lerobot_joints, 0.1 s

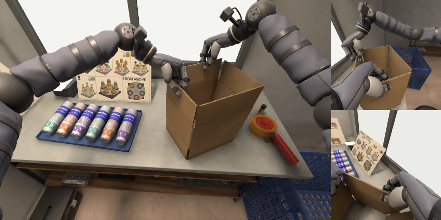R joints 83 26 -57 62 85 -77 11, 676 -109 1082, -22 29 -93, 88 47 -6, 0, tips 15 36 124, 21 51 125, 4 50 125, -13 50 122, -28 49 110. L joints 88 29 -80 81 128 -64 -8, 515 -20 1080, -49 -33 -81, -45 89 -8, 0, tips 15 -38 124, 22 -53 126, 4 -52 126, -13 -50 122, -28 -49 109. Torso joints 678. Base. Head 4 46. Camera 130 5 1391, 70 4 -72, 6 -100 0
{"right_j1.pos": 83.0, "right_j2.pos": 26.0, "right_j3.pos": -57.2, "right_j4.pos": 62.0, "right_j5.pos": 85.1, "right_j6.pos": -77.1, "right_j7.pos": 11.0, "right_grip.pos": 0, "right_thumb_x.pos": 15.5, "right_thumb_y.pos": 36.4, "right_thumb_z.pos": 124.2, "right_index_x.pos": 21.3, "right_index_y.pos": 50.7, "right_index_z.pos": 125.3, "right_middle_x.pos": 3.6, "right_middle_y.pos": 50.2, "right_middle_z.pos": 125.3, "right_ring_x.pos": -12.8, "right_ring_y.pos": 50.2, "right_ring_z.pos": 121.5, "right_little_x.pos": -28.4, "right_little_y.pos": 48.9, "right_little_z.pos": 109.7, "left_j1.pos": 88.1, "left_j2.pos": 29.0, "left_j3.pos": -79.6, "left_j4.pos": 80.7, "left_j5.pos": 128.1, "left_j6.pos": -63.6, "left_j7.pos": -7.6, "left_grip.pos": 0, "left_thumb_x.pos": 15.1, "left_thumb_y.pos": -38.3, "left_thumb_z.pos": 124.3, "left_index_x.pos": 21.6, "left_index_y.pos": -53.0, "left_index_z.pos": 126.0, "left_middle_x.pos": 3.7, "left_middle_y.pos": -51.7, "left_middle_z.pos": 125.7, "left_ring_x.pos": -12.6, "left_ring_y.pos": -50.5, "left_ring_z.pos": 121.7, "left_little_x.pos": -28.3, "left_little_y.pos": -48.6, "left_little_z.pos": 108.9, "t1.pos": 678.1, "forward.pos": 0.0, "left.pos": 0.0, "turn_left.pos": 0.0, "pan.pos": 3.5, "tilt.pos": 45.8}

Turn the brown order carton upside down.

{"right_j1.pos": 82.9, "right_j2.pos": 26.0, "right_j3.pos": -57.3, "right_j4.pos": 62.2, "right_j5.pos": 84.9, "right_j6.pos": -76.9, "right_j7.pos": 11.4, "right_grip.pos": 3, "right_thumb_x.pos": 15.5, "right_thumb_y.pos": 34.3, "right_thumb_z.pos": 123.7, "right_index_x.pos": 22.4, "right_index_y.pos": 53.7, "right_index_z.pos": 125.2, "right_middle_x.pos": 2.6, "right_middle_y.pos": 52.7, "right_middle_z.pos": 124.8, "right_ring_x.pos": -12.7, "right_ring_y.pos": 53.2, "right_ring_z.pos": 121.4, "right_little_x.pos": -29.4, "right_little_y.pos": 51.4, "right_little_z.pos": 109.6, "left_j1.pos": 88.1, "left_j2.pos": 29.1, "left_j3.pos": -79.7, "left_j4.pos": 80.8, "left_j5.pos": 128.1, "left_j6.pos": -63.5, "left_j7.pos": -7.4, "left_grip.pos": 3, "left_thumb_x.pos": 15.1, "left_thumb_y.pos": -35.8, "left_thumb_z.pos": 124.3, "left_index_x.pos": 22.6, "left_index_y.pos": -55.5, "left_index_z.pos": 126.0, "left_middle_x.pos": 3.8, "left_middle_y.pos": -54.2, "left_middle_z.pos": 125.7, "left_ring_x.pos": -12.6, "left_ring_y.pos": -53.5, "left_ring_z.pos": 121.7, "left_little_x.pos": -28.3, "left_little_y.pos": -51.1, "left_little_z.pos": 108.8, "t1.pos": 678.0, "forward.pos": 0.0, "left.pos": 0.0, "turn_left.pos": 0.0, "pan.pos": 3.5, "tilt.pos": 45.8}
